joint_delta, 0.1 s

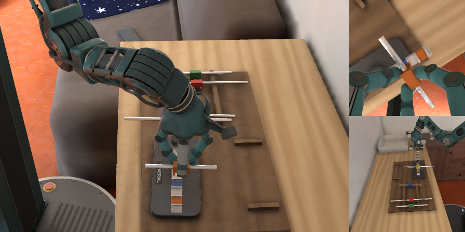R joints 39 33 83 36 -101 113, 499 -269 182, 0 -8 -100, -78 -62 4, 21, tips 0 -19 151, 18 10 152, -15 9 151. Torso joints 813. Camera 596 -924 916, -13 72 -68, 98 20 2

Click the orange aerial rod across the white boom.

R529520405507548439485t501506497i488490493m506500497
